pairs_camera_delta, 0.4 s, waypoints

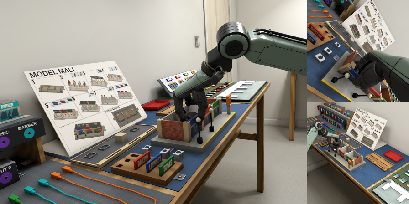R 123 54 697, 20 88 43, -83 -8 55, 13, tips 19 40 149, 30 72 150, 8 72 150, -13 49 73. Base. Camera 281, -10 -97 -21

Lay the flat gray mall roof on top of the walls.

position x=-19 y=-25 z=-3 rotation rx=-0.9 ry=-0.5 rz=+0.5 grip=+6 thumb thumb_x=+0 thumb_y=-4 thumb_z=+0 index index_x=+0 index_y=+4 index_z=+0 middle middle_x=+0 middle_y=+4 middle_z=+0 ring ring_x=+0 ring_y=-1 ring_z=+6 | base forward=+0 left=+0 turn_left=+0.0
